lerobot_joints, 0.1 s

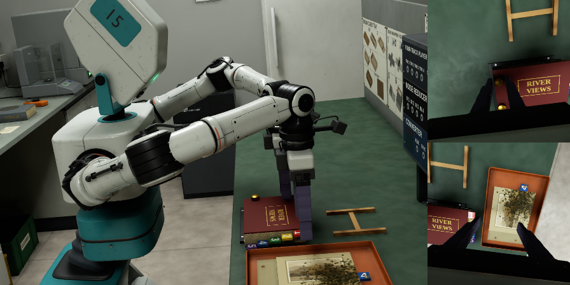R joints 122 46 -109 84 -69 96 35, 503 -292 102, 0 0 -100, 1 -100 0, 96. L joints 114 6 -105 75 -63 86 66, 479 -6 55, 0 0 -100, 3 -100 0, 31. Torso joints 240. Camera 443 -1336 608, -10 95 -29, 99 7 -11
{"right_j1.pos": 121.8, "right_j2.pos": 45.7, "right_j3.pos": -109.5, "right_j4.pos": 83.5, "right_j5.pos": -68.9, "right_j6.pos": 96.2, "right_j7.pos": 34.5, "right_grip.pos": 75, "left_j1.pos": 114.5, "left_j2.pos": 6.3, "left_j3.pos": -105.0, "left_j4.pos": 75.0, "left_j5.pos": -63.2, "left_j6.pos": 85.6, "left_j7.pos": 66.3, "left_grip.pos": 24, "t1.pos": 239.8}

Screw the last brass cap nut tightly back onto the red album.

{"right_j1.pos": 121.8, "right_j2.pos": 45.7, "right_j3.pos": -109.5, "right_j4.pos": 83.6, "right_j5.pos": -68.9, "right_j6.pos": 96.2, "right_j7.pos": 34.5, "right_grip.pos": 75, "left_j1.pos": 116.6, "left_j2.pos": 5.7, "left_j3.pos": -108.2, "left_j4.pos": 75.0, "left_j5.pos": -60.2, "left_j6.pos": 83.6, "left_j7.pos": 95.2, "left_grip.pos": 24, "t1.pos": 239.9}
